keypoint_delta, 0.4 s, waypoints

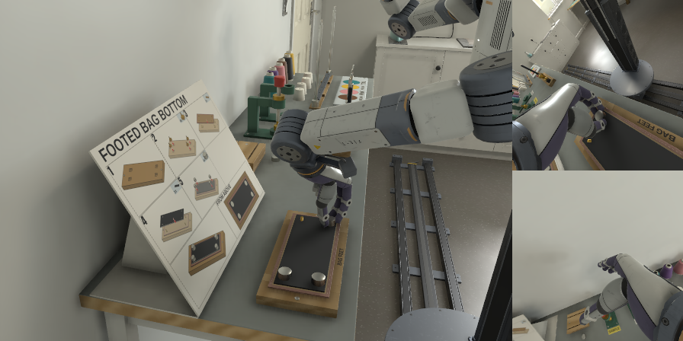R 118 56 1392, -53 57 -62, -71 11 70, 96, tips 15 -12 123, 21 106 124, 4 106 125, -13 107 122, -28 104 102. L 154 473 776, -1 100 1, -74 0 -67, 14, tips 15 -33 124, 24 -62 125, 6 -62 125, -10 -43 56, -22 -42 51. Base. Camera 515, 1 43 90, 100 -2 0

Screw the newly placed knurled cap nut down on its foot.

R500500501500500500500500499 L499499502507500527496500472t498492497i499502499m500503499r500500500l500500500 B500500500
